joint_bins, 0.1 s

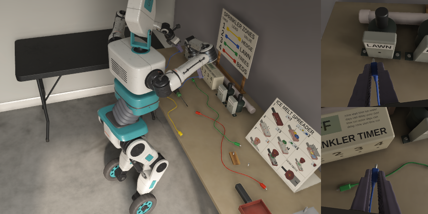R joints 109 2 -112 80 -86 81 -67, 525 -17 911, 27 -21 -94, -61 -80 0, 13. L joints 106 57 -117 95 -109 49 -132, 630 338 903, 59 0 -81, 0 -100 0, 13. Torso joints 315. Base. Camera -735 -1292 2070, 46 62 -63, 82 -57 4

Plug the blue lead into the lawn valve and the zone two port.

123 123 128 119 124 122 113 0 128 126 122 122 138 117 112 14 129 128 128 128
